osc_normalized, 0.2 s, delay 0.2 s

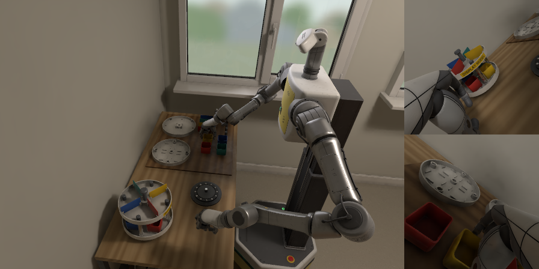R 510 -277 51, -1 0 -100, 100 1 -1, 41, tips 12 9 134, 16 85 136, 7 47 80, -11 43 71. L 440 476 151, 20 -5 -98, -94 27 -21, 12, tips 16 -31 122, 18 -72 124, 7 -47 80, -11 -43 71. Base. Camera 394 1145 1129, 9 -80 -59, -99 -12 2

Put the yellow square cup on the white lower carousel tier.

[0.013, 0.010, 0.186, 0.000, 0.000, 0.000, 0.56, 0.003, 0.057, -0.006, 0.003, -0.051, -0.007, 0.000, 0.000, -0.010, 0.000, 0.000, -0.010, 0.000, 0.000, 0.000, 0.000, 0.000, 0.000, 0.77, 0.000, 0.000, 0.000, 0.000, 0.000, 0.000, 0.000, 0.000, 0.000, 0.000, 0.000, 0.000, 0.000, 0.000, 0.000]
